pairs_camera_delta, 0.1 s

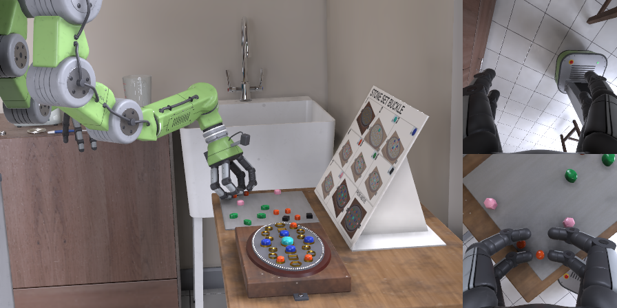R 24 103 1876, 38 92 -3, -56 21 -80, 21, tips 18 -19 131, 18 19 131, -18 19 130, -18 -19 130. L -440 -34 2214, 4 97 23, 48 18 -86, 126, tips 18 74 147, 18 -74 147, -18 -74 147, -18 74 147. Base. Camera 541, -4 -97 -23

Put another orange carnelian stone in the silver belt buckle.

R: position x=+0 y=+2 z=+1 rotation rx=-0.1 ry=+0.0 rz=+0.0 grip=-1 thumb thumb_x=+0 thumb_y=+0 thumb_z=+0 index index_x=+0 index_y=+0 index_z=+0 middle middle_x=+0 middle_y=+0 middle_z=+1 ring ring_x=+0 ring_y=+0 ring_z=+1 | L: position x=+0 y=+0 z=+0 rotation rx=+0.1 ry=+0.0 rz=+0.0 | base forward=+0 left=+0 turn_left=+0.0
